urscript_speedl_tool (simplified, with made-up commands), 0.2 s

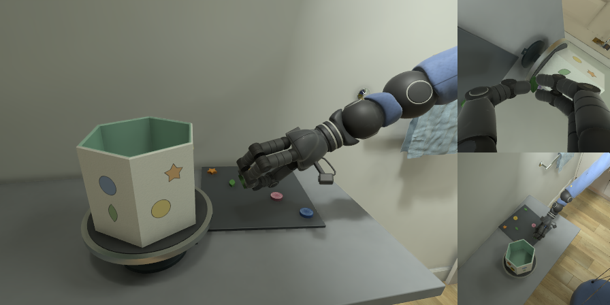R 39 280 473, -87 48 -13, -31 -73 -61, 7, tips 0 -17 159, 15 13 160, -15 14 160. Camera 408, 1 42 91, 100 -2 0

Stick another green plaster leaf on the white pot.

speedl(in_tool([-0.024, 0.076, 0.053, -0.85, -0.68, -0.63]), a=5)
rq_move(255)
set_thumb([0.000, 0.000, 0.000])
set_index([0.000, 0.000, 0.000])
set_middle([0.000, 0.000, 0.000])
